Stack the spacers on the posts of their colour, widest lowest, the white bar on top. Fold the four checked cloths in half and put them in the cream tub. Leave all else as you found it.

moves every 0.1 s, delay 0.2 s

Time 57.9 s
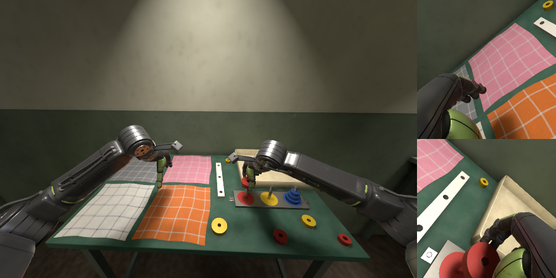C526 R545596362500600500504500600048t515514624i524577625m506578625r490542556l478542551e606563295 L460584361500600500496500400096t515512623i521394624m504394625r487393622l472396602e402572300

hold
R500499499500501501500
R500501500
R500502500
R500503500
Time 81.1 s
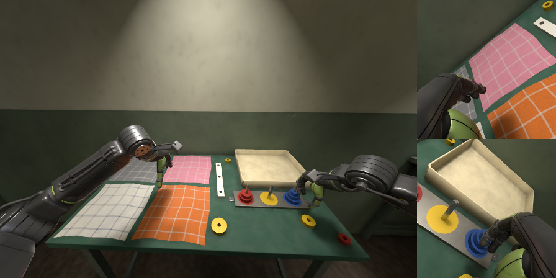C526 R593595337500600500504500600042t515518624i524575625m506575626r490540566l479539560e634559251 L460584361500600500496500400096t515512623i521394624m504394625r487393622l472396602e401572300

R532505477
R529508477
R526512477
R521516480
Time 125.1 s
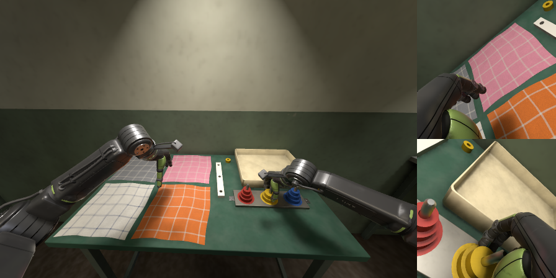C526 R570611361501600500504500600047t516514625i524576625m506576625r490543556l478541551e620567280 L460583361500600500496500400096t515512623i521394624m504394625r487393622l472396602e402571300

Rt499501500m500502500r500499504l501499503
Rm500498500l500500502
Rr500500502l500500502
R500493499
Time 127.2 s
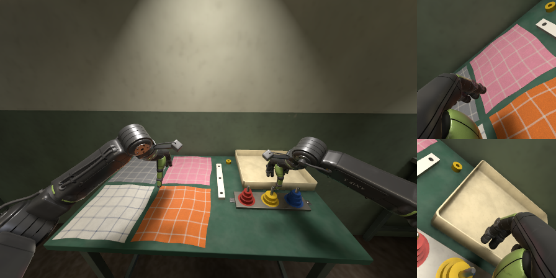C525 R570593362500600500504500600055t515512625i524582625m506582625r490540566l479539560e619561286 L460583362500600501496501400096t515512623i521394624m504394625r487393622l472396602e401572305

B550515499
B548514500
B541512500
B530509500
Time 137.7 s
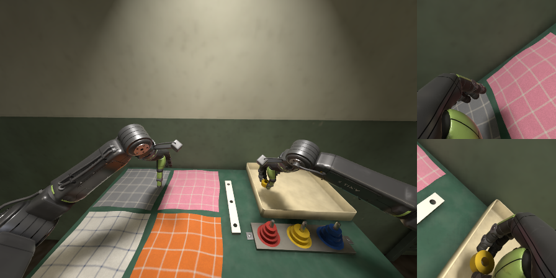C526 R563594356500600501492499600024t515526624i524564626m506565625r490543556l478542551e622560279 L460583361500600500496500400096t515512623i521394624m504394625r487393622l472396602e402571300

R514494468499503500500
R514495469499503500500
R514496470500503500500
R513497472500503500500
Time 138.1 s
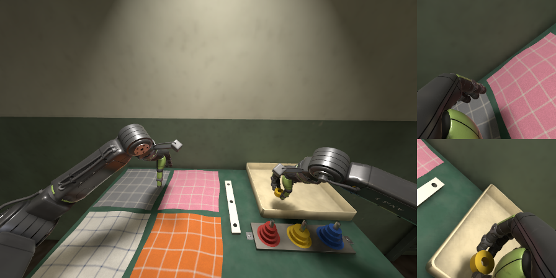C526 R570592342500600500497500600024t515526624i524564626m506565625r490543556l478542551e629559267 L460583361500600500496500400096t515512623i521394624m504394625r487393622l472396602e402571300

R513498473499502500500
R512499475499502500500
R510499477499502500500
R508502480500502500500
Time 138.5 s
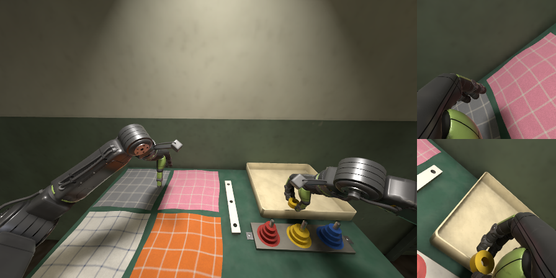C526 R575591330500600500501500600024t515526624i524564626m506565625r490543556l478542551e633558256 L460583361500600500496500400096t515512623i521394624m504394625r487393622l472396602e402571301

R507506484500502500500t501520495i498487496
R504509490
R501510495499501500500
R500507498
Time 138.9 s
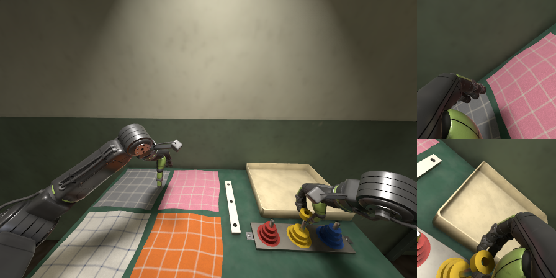C526 R579593323500600500504500600024t515526624i524564626m506565625r490543556l478542551e635557248 L460583361500600500496500400096t515512623i521394624m504394625r487393622l472396602e402572301

hold
hold
hold
hold
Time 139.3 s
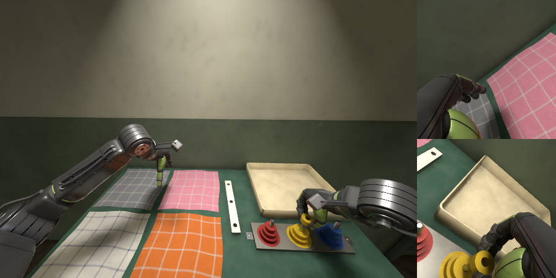C526 R579596322500600499504501600024t514526625i524564626m506565625r490543556l478542551e635558247 L460583361500600500496500400096t515512623i521394624m504394625r487393622l472396602e402572301

hold
R499498500
R499498500501500500500
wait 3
R499501499
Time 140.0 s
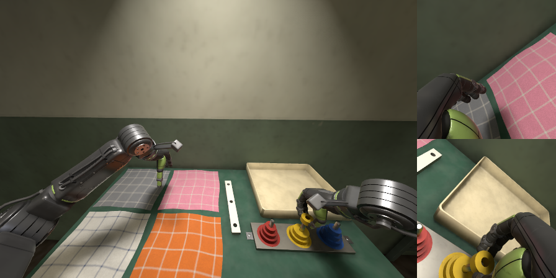C526 R579596322500600500504500600024t514526625i524564626m506565625r490543556l478542551e635558247 L460583361500600500496500400096t515512623i521394624m504394625r487393622l472396602e402571301

R498502500
R498503499
R499504499
R500505499500500499500
R500505499
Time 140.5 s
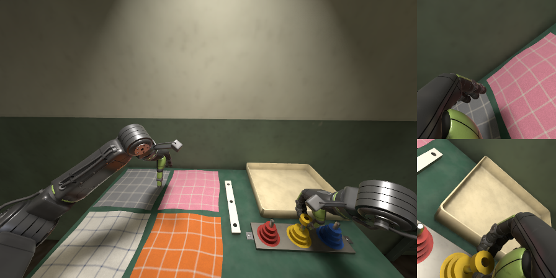C526 R579597322500600500504500600024t514526625i524564626m506565625r490543556l478542551e635558247 L460583361500600500496500400096t515512623i521394624m504394625r487393622l472396602e402571301

R499504499500500500500
R499504499
R499504499
R500505499
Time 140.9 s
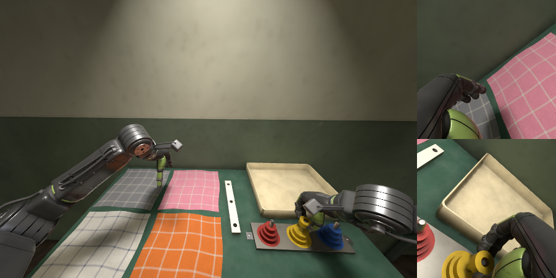C526 R579600322500600500504500600024t514526625i524564626m506565625r490543556l478542551e635559247 L460583361500600500496500400096t515512623i521394624m504394625r487393622l472396602e402571301

R500505499
R499504499
R499504499t503520494i498486495m500493498
R499505499
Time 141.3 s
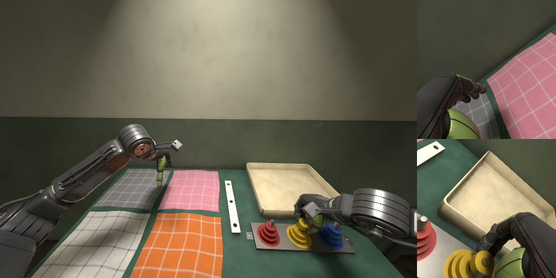C526 R579603322500600500504500600024t514526625i524564625m506565625r490543556l478542551e635559247 L460583361500600500496500400096t515512623i521394624m504394625r487393622l472396602e402571301

R499505499
R499504499
R500504499
R500504499
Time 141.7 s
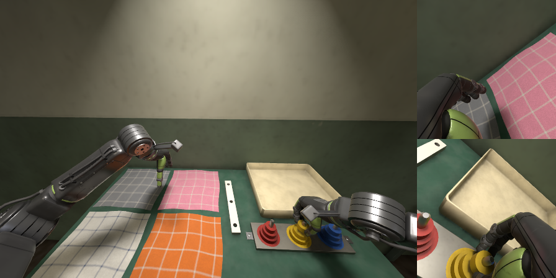C526 R579605322500600500504500600023t514526624i525564625m506565625r490543556l478542551e635560247 L460583361500600500496500400096t515512623i521394624m504394625r487393622l472396602e402571301

R499505499
R499505499
R499503499
R499499499
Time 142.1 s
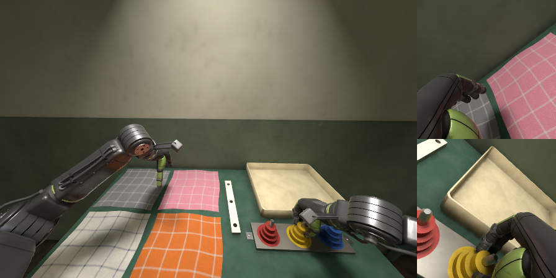C526 R579608322500600500504500600023t514526624i525563625m506565625r490543556l478542551e635560247 L460583361500600500496500400096t515512623i521394624m504394625r487393622l472396602e402571301

hold
hold
hold
hold
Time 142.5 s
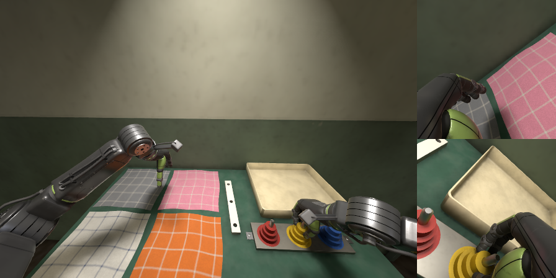C526 R579608323500600500504500600023t514525624i525563625m506565625r490543556l478542551e635560247 L460583361500600500496500400096t515512623i521394624m504394625r487393622l472396602e402572301

hold
Rt504519495i497488496
Rt502509498i498494498m500497499
Rt500499500i501500500m500501500
Rt500498500i501502500m500503500
Rt500496500i501504500m500504500
R500499499t500491500i500511500m500510500r500499502l500499502
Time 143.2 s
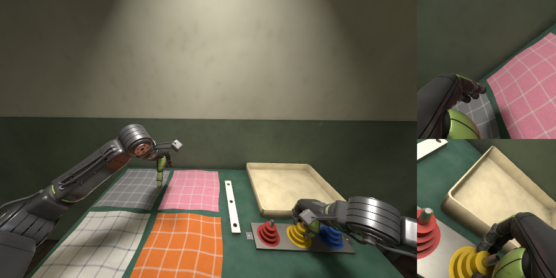C526 R579608323500600500504500600026t514524625i525564625m506566625r490543556l478542551e635560247 L460583361500600500496500400096t515512623i521394624m504394625r487393622l472396602e402572301

Rt500493500i499511500m500511500r500499503l500499503
Rt500497500i499507500m501510500r500498507l501498506
Ri499502500m501502500r500500505l500499504
Rt501501500r500499503l500500502
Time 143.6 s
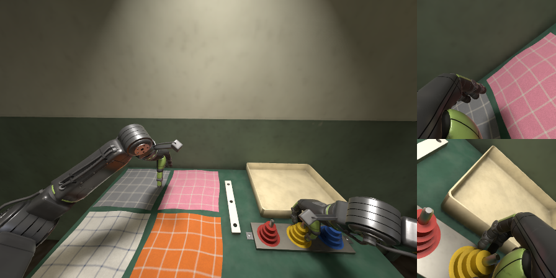C526 R579608322500600500504500600044t514516625i525575625m506576625r490542558l478541553e635560247 L460583361500600500496500400096t515512623i521394624m504394625r487393622l472396602e402572301

Rr500500502l500500502
R499494499m500499500r500500502
R499488499r500500502
R499482499r500500502l501500501
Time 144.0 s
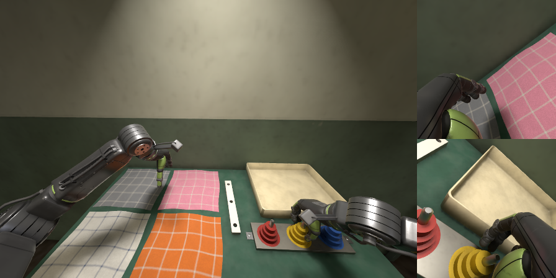C526 R579607322500600500504500600044t515517625i524576625m507577625r490541563l478540557e635560247 L460583361500600500496500400096t515512623i521394624m504394625r487393622l472396602e402572301

R500478499
R500477499
R500480499l500499501
R499487499r500499501
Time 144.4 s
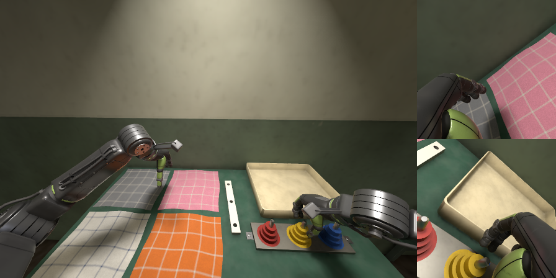C526 R579600322500600500504500600044t515517625i524576625m507576625r490541565l479540558e635559247 L460583361500600500496500400096t515512623i521394624m504394625r487393622l472396602e402571301

R499494500
hold
hold
Lt500499500i500501500m500501500r500501500l500501500
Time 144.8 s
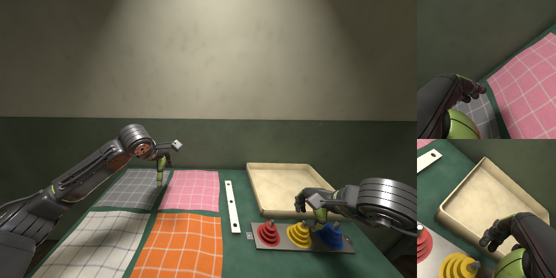C526 R579595323500600500504500600044t515517625i524576625m507576625r490540566l478539559e635558248 L460583361500600500496500400096t515512623i521394624m504394625r487393622l472396602e402572301

R497499501500502500500 L498499501500501500500t500489501i500512501m500512500r500512500l500509505
R493499503500505500500 L497499504500502500500i500513501l500508504
R490498505500507500500 L497499507500503500500t500485501i500513501m500512500r500512500
R489498506500509500500 L496499508500504500500t500487500i500511500m500512500r500512500l501510504
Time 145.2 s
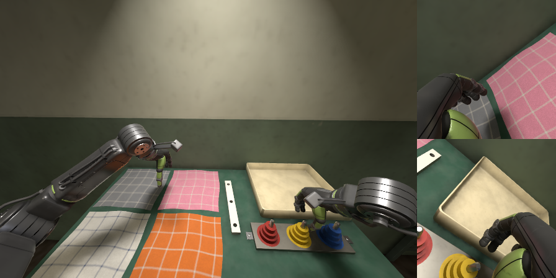C526 R577595323500600500508500600044t515517625i524576625m507576625r490540566l478539559e634559251 L460583362500600500495500400084t515503624i521405625m504403625r488403622l472402606e402571301

R487498507500510500500 L495499509501505500500t500494501i500503500m500502500r500507500l500505502
R486499508500511500500 L495499510501505499500t501482500i500509500m500505500r500506500l500505501
R484498509500512500500 L495500511500506499500t500496500i500501500m500501500
R483498510501512500500 L495500512500506500500t501482498i500509500m500507500
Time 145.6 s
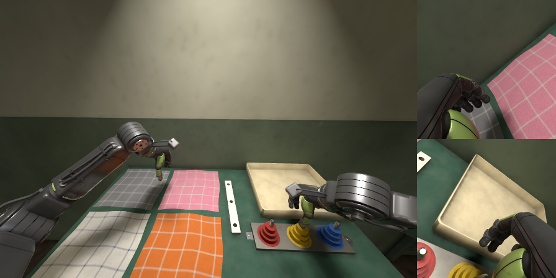C526 R572595327500600500522500598044t515517625i524576625m507576625r490540566l478539559e631560262 L458584367500600500488500401064t515491625i521414626m504411625r488413622l473411609e402571301

R482498510500513499500 L495499512500506500500t499506500i500499500m500503500r500501500
R482499510500514499500 L495499511500506500500t499507500
R481498511500515500500 L495499511501506500500
R480498512500515500500e475495533 L495499511501505500500
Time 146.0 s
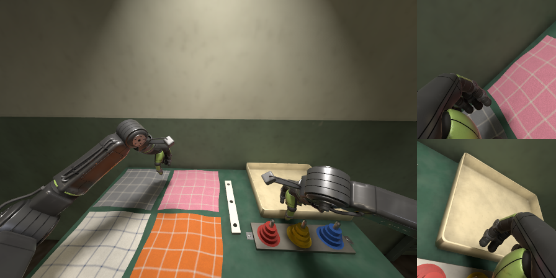C526 R565595331500600500541500591044t515517625i524576625m507576625r490540566l478539559e623561277 L456584372500600499478499402055t515486625i521417626m504416625r488415622l473413609e402571301

R479498512500516500500e472487532 L496499510501505500500
R479498512500516500500e471485530 L497500508500504500500
R479498513500517500500e470485527 L497499506500503500500e502501501
R479499513500517500500e468487526 L498500504500503500500e501499501
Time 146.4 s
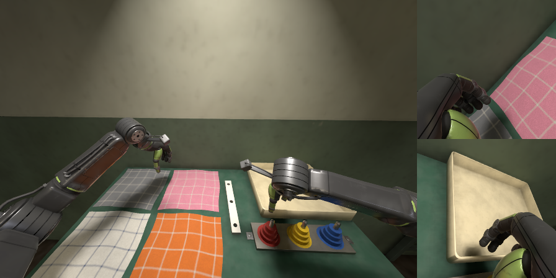C526 R556594337500600500562500579044t515517625i524576625m507576625r490540566l478539559e611557291 L454584377500600500471500404060t515490625i521416626m504416625r488415622l473413609e403570302

R478497513501517500500e468487523
R478499513500517500500e465483521 L499500500
R478499513500517500500e465480518
R479498513500517500500e466481515
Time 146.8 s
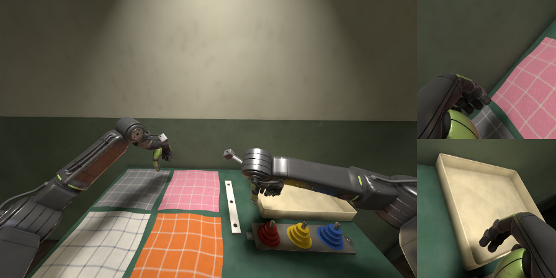C526 R547594343500600500580500560044t515517625i524576625m507576625r490540566l478539559e597551301 L454584378500600500468500405060t515490625i521416626m504416625r488415622l473413609e404570302

R480498512500516500500e466485513
R480498512501516500500e466488511 L501498499
R480501512501516500500e465493510
R481504511500516500500e466495508
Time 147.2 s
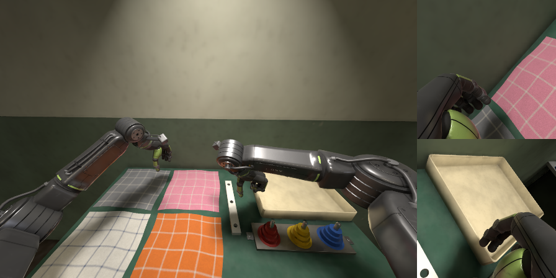C526 R538594349500600500592500538044t515517625i524576625m507576625r490540566l478539559e582544307 L454584378500600500469500405060t515490625i521416626m504416625r488415622l473413609e404570302

R484508509500515500500e469497506
R487511508500514500500e471500505
R490514506500513500500e475500503
R493516504500512500500e479502502
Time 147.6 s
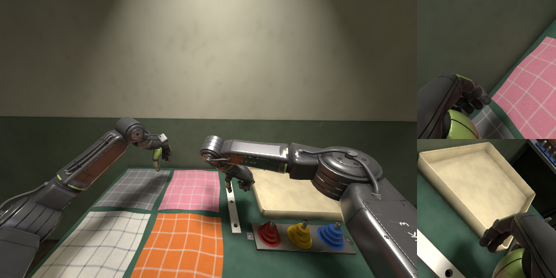C526 R531598354500600500599500516044t515517625i524576625m507576625r490540566l478539559e569543310 L454584378500600500469500405060t515490625i521416626m504416625r488415622l473413609e404570302

R497516502501511500500e484501501
R499516500501508500500e489500500
R500513499500504501500e492501501
R500512499e496502500
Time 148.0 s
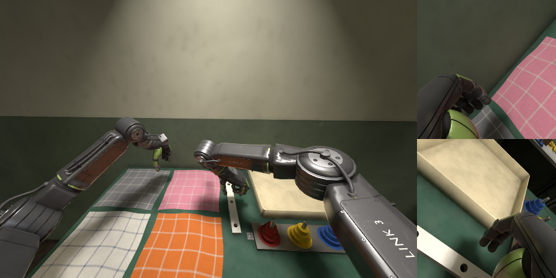C526 R528605356501600500600499500044t515517625i524576625m507576625r490540566l478539559e561543310 L454584378500600500469500405060t515490625i521416626m504416625r488415622l473413609e404570302

R501511499e498503500
R501508499
R501504499
hold
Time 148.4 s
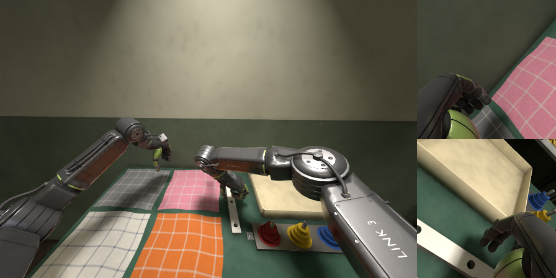C526 R528610356500600500600500499044t515517625i524576625m507576625r490540566l478539559e560544311 L454584378500600500469500405060t515490625i521416626m504416625r488415622l473413609e404570302

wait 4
R502499499 L502498498
hold
R502499498
L501498499
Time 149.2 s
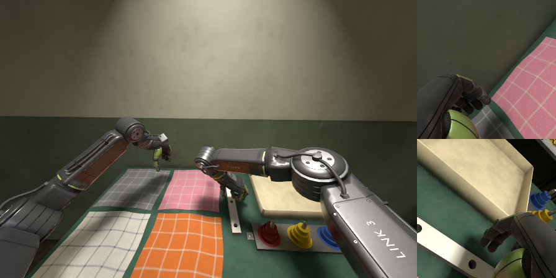C526 R528610356500600500600500499044t515517625i524576625m507576625r490540566l478539559e560544311 L454584378500600500469500405060t515490625i521416626m504416625r488415622l473413609e404570302

hold
hold
R501501500
R501503500501501500500
R500505500
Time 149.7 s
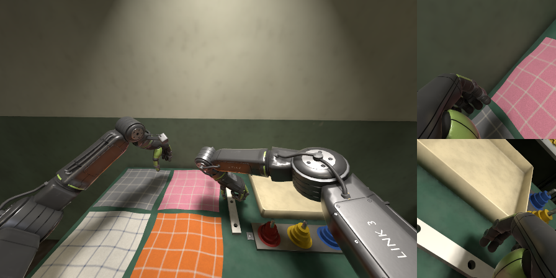C526 R529610356500600500600500499044t515517625i524576625m507576625r490540566l478539559e561544311 L454584378500600500469500405060t515490625i521416626m504416625r488415622l473413609e404570302

R500505500
R501505500
R501505499
R501505499
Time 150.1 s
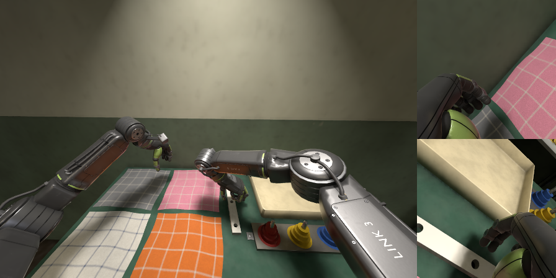C526 R528613356500600500600500498044t515517625i524576625m507576625r490540566l478539559e560545311 L454584378500600500469500405060t515490625i521416626m504416625r488415622l473413609e404570302

R501504499
R501504499
R501505499
R501505499
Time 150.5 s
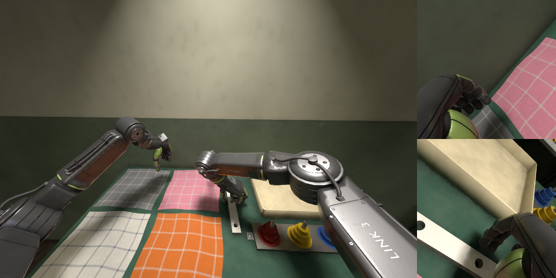C526 R528615356500600500600500498044t515517625i524576625m507576625r490540566l478539559e560547311 L454584378500600500469500405060t515490625i521416626m504416625r488415622l473413609e404570302

R501505499
R501504499
R501504499
R500503499
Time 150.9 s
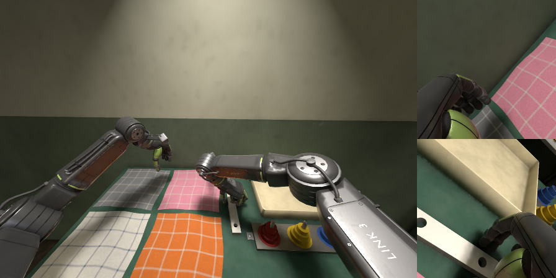C526 R529618356500600500600500498044t515517625i524576625m507576625r490540566l478539559e560548311 L454584378500600500469500405060t515490625i521416626m504416625r488415622l473413609e404570302

R501499499
hold
hold
hold
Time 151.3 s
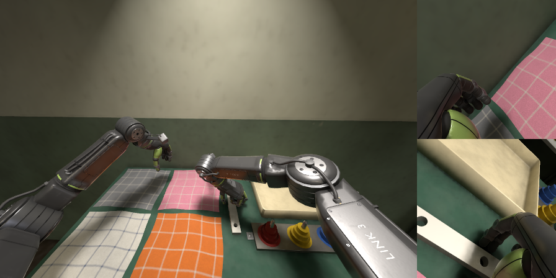C526 R529618357500600500600500498044t515517625i524576625m507576625r490540566l478539559e560549311 L454584378500600500469500405060t515490625i521416626m504416625r488415622l473413609e404570302

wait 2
Rt500505500i500495500m500495500
hold
Rt500505500i500495500m500495500
R501499499t500505500i500495500m500495500
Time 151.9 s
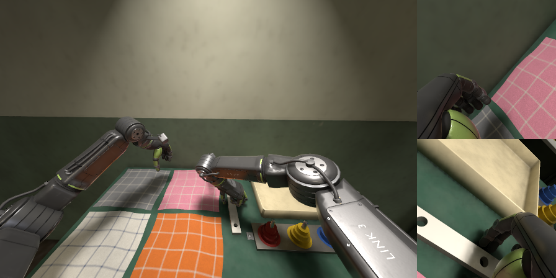C526 R529618356500600500600500498040t515519625i524573625m507574625r490540566l478539559e560548311 L454584378500600500469500405060t515490625i521416626m504416625r488415622l473413609e404570302

Rt500505500i500495500m500495500
Rt500505500i500495500m500495500
Rt500506500i500499500m500495500
Rt500503500i500501500m500499500
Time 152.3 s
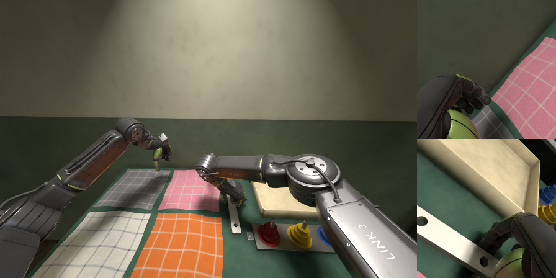C526 R529618356500600500600500498029t515523625i524568626m507568625r490540566l478539559e560548311 L454584378500600500469500405060t515490625i521416626m504416625r488415622l473413609e404570302

Rt501512497i499494498m500496498r500501499l501500499
Rt502522493i498489497m499491496r500500497l501500497
Rt503529489i498485496m499486494
Rr500500497
Ri498485495m499485494r500500497l501501497
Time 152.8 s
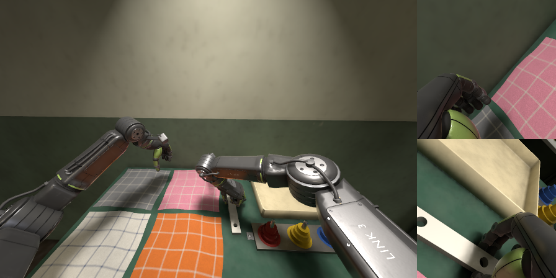C526 R529618356500600500600500498024t515527624i524566625m506566625r490540564l479539557e560548311 L454584378500600500469500405060t515490625i521416626m504416625r488415622l473413609e404570302

Rr500500497
Rr500500497
R500498499i498486496m500486495r500500497l500500498
R500495499
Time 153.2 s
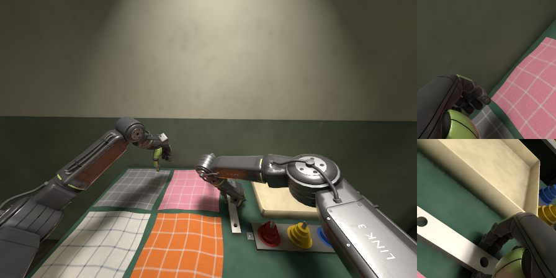C526 R529618356500600500600500498024t515526624i523566625m506566625r490540560l479540554e559548311 L454584378500600500469500405060t515490625i521416626m504416625r488415622l473413609e404570302

R501492499
R501490499t502528490m499486494r500501498l500501499
R501489499
R501487499
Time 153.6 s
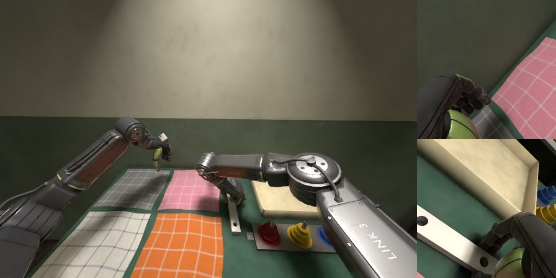C526 R528616356500600500600500498024t515527624i523566625m506566625r490540558l479540553e560547311 L454584378500600500469500405060t515490625i521416626m504416625r488415622l473413609e404570302

R501486499r499501499l500501499
R501486499
R501485499
R501483499r500502499
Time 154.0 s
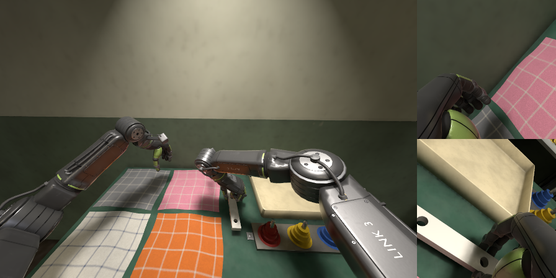C526 R528611356500600500600500498024t515527624i523566625m506566625r490541557l478541551e560544311 L454584378500600500469500405060t515490625i521416626m504416625r488415622l473413609e404570302

R501482499e497487498
R501482499e495483497
R501481499500499499500e495485497
R501480498500496499500
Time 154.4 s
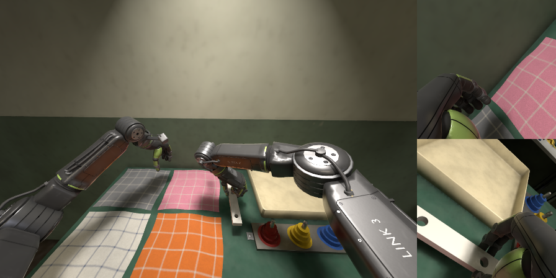C526 R528604356500600500600500498024t515527624i523566625m506566625r490543556l478542551e560539310 L454584378500600500469500405060t515490625i521416626m504416625r488415622l473413609e404570302

R502480497500492500500
R505480496500488501500
R508481495500486500500
R511484493500485500500
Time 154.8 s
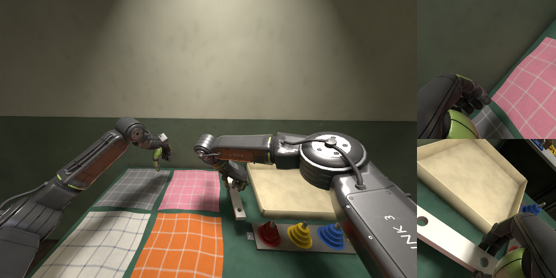C526 R529596356500600500600500509024t515527624i523566625m506566625r490543556l478542551e563532308 L454584378500600500469500405060t515490625i521416626m504416625r488415622l473413609e404570302

R514487490500485500500
R517490489500485500500t501527491
R519494488499485500500
R520497487499485500500
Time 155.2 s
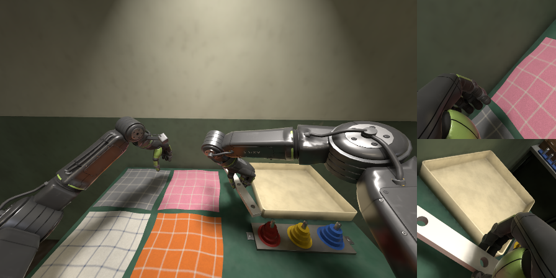C526 R535590352500600501595500532024t515527624i523566625m506566625r490543556l478542551e573527304 L454584378500600500469500405060t515490625i521416626m504416625r488415622l473413609e404570302

R520498487500484500500
R519498487500484500500
R520498486500484500500
R520498486500484500500
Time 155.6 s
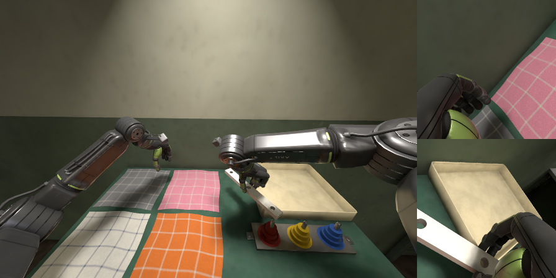C526 R543590347500600500585500553024t514526624i523565625m506566625r490543556l478542551e587524299 L454584378500600500469500405060t515490625i521416626m504416625r488415622l473413609e404570302

R520499487499485500500
R519499487499485500500
R519498487500484500500
R519498487500484500500
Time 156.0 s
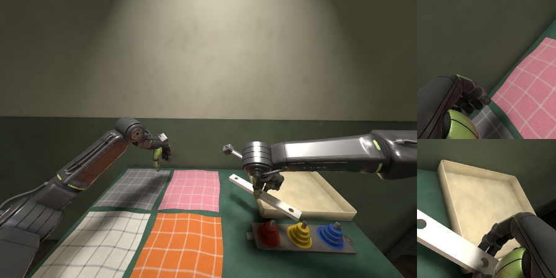C526 R552590341500600500567500574024t514526624i523565625m506566625r490543556l478542551e600524291 L454584378500600500469500405060t515490625i521416626m504416625r488415622l473413609e404570302

R519498487500485500500
R518498487500485500500
R517498487500485500500
R517498488500485500500
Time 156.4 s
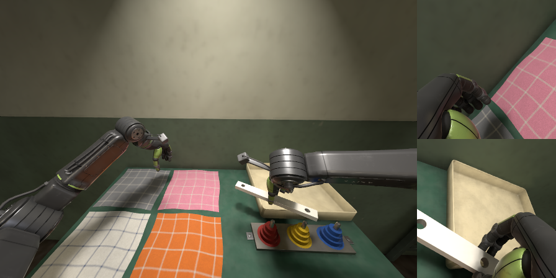C526 R560590335501600500548500588024t514526624i523565625m506566625r490543556l478542551e613527281 L454584378500600500469500405060t515490625i521416626m504416625r488415622l473413609e404570302

R517498488500486500500t504528491i499486496
R517498488500486500500
R516498489500486500500
R516498489500487500500
